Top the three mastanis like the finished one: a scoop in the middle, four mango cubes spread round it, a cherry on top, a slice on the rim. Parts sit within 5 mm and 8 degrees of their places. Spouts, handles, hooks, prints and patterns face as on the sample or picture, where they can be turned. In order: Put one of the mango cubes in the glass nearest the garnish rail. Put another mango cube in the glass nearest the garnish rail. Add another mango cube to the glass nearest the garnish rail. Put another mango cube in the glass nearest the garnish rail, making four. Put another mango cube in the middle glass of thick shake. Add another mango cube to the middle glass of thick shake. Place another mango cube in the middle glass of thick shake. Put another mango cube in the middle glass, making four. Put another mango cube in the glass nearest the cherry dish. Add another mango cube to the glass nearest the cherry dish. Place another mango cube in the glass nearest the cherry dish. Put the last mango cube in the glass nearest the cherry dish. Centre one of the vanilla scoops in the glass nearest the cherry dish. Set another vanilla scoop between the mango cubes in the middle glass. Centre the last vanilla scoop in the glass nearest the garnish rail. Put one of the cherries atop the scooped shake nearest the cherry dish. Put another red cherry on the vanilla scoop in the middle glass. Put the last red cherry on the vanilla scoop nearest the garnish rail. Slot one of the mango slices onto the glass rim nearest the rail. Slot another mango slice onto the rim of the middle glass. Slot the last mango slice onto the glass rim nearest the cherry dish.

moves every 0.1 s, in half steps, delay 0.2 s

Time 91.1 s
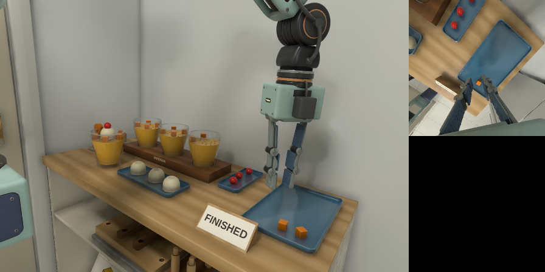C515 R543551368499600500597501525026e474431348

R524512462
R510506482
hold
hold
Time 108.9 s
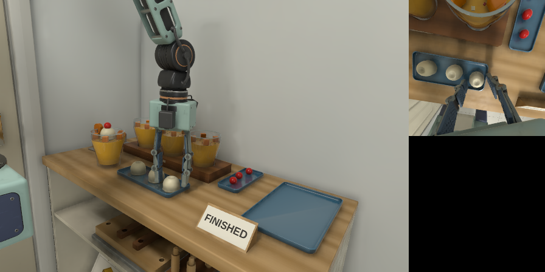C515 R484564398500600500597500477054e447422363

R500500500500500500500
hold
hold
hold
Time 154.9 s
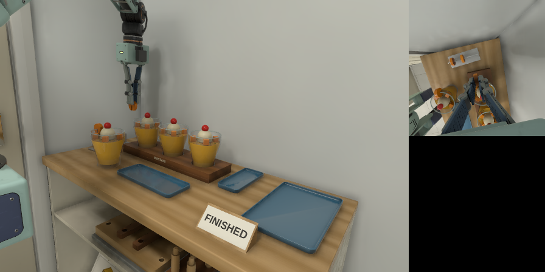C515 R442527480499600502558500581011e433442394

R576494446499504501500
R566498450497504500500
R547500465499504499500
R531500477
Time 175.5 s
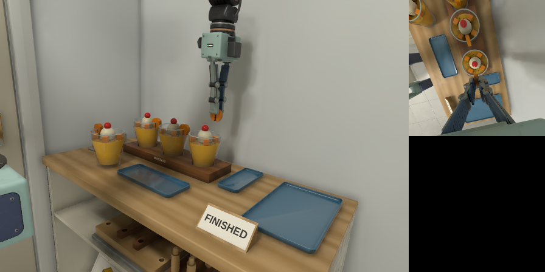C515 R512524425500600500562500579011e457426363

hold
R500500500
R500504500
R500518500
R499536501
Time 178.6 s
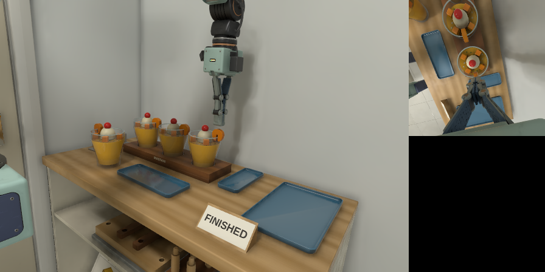C515 R513533425500600500562500579000e459428365

R500514500
R500516500
R500514500
R500514500
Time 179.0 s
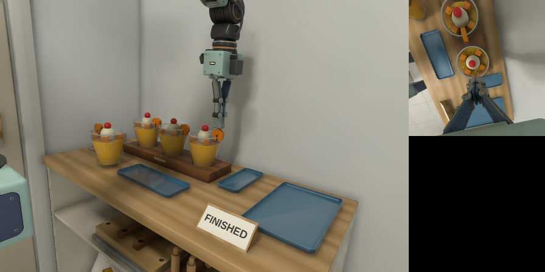C515 R513535425500600500562500579000e459429365

R500512500
R500508500
hold
hold
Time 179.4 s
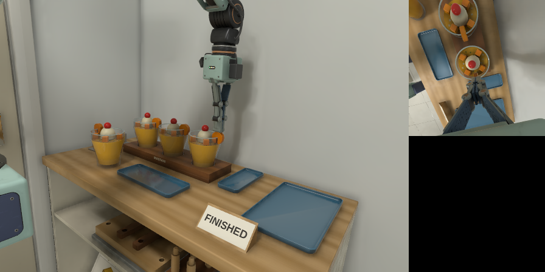C515 R513537425500600500562500579000e460430366

R500488500
R500470500499500501540
R494448494500500500540
R487436484500500500540
R469438466500500500540
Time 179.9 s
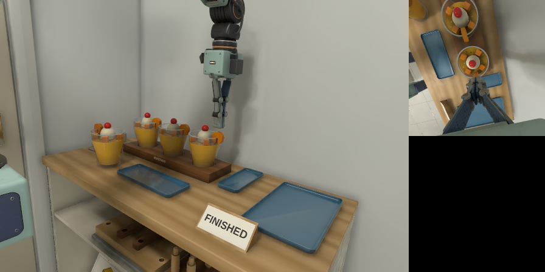C515 R513533425500600500562500579004e459429365

R452446449500500500538
R441452438
R439456434
R443462438
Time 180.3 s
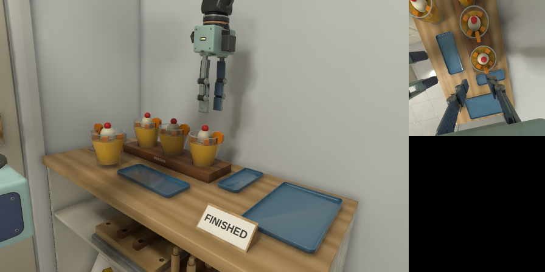C515 R505520417501600501562499579057e451421357

R448466445
R462474459
R477484475
R489494489
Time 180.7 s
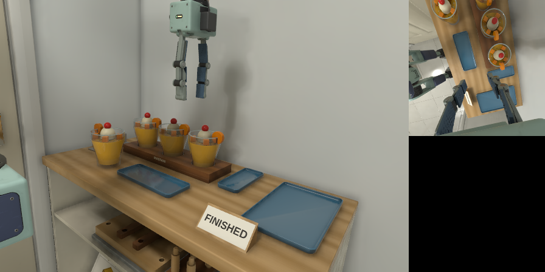C515 R493512404501600501562499579060e437412344

hold
R500500500
hold
hold
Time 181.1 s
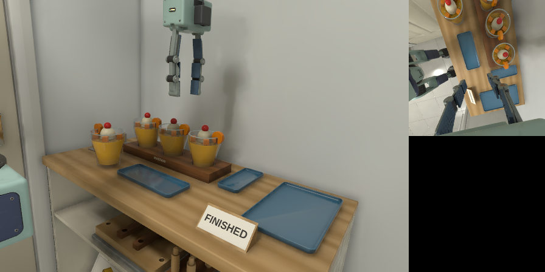C515 R491511401500600500562499579060e434411340

hold
hold
hold
hold
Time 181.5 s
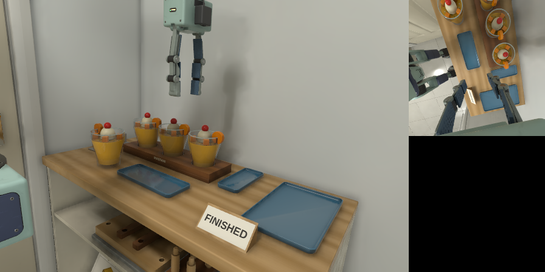C515 R491511401500600500562500579060e434411341

hold
hold
hold
hold
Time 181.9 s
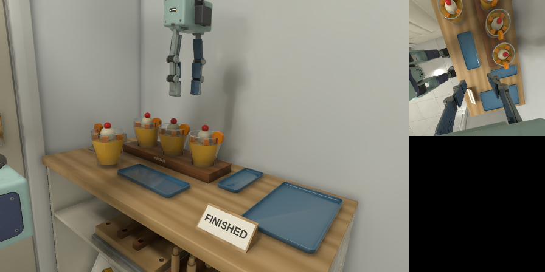C515 R491511401500600500562500579060e434411341

done
